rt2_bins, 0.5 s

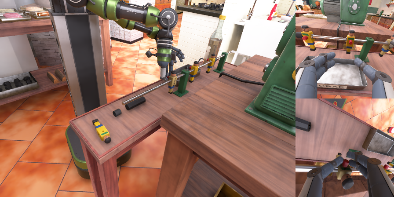R 493 221 115, -6 31 -95, -56 77 29, 9, tips 0 -12 143, 12 13 145, -12 15 145. L 363 410 117, 92 16 -35, 17 -99 0, 46, tips 0 32 145, 12 -31 147, -12 -31 147. Base. Camera 983 -238 466, -65 48 -58, 55 83 6

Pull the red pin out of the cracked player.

0 130 128 128 128 127 128 255 128 134 126 128 123 126 128 122 126 128 128 128 128 128 128 161 128 128 128 128 128 128 128 128 128 128 128 128
